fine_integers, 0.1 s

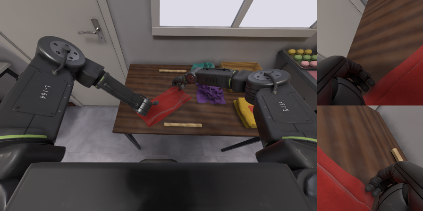R 633 -127 783, 1 0 -100, 79 62 0, 40, tips 13 13 104, 18 65 105, 3 66 105, -11 66 102, -23 67 92. L 452 117 783, 0 0 -100, -81 -58 0, 40, tips 13 -13 105, 17 -66 105, 4 -66 105, -10 -66 102, -23 -67 92. Base. Head 0 58. Camera 124 0 1358, 53 0 -85, 0 -100 0
63261,-12732,78301,13704,28200,26,3968,1268,1321,10421,1782,6532,10544,312,6568,10526,-1051,6625,10175,-2286,6739,9181,45217,11726,78319,-27919,14322,43,4001,1269,-1313,10460,1725,-6578,10547,352,-6570,10528,-1041,-6601,10235,-2280,-6734,9185,0,0,0,17,10109

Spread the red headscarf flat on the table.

62717,-12859,77999,13724,28247,147,3980,1280,1306,10422,1779,6538,10542,314,6492,10521,-1047,6631,10171,-2290,6755,9180,44936,11116,77958,-27781,14251,-121,4030,1281,-1298,10461,1761,-6576,10524,297,-6600,10523,-1037,-6607,10231,-2278,-6751,9183,7,10,-1,30,10097
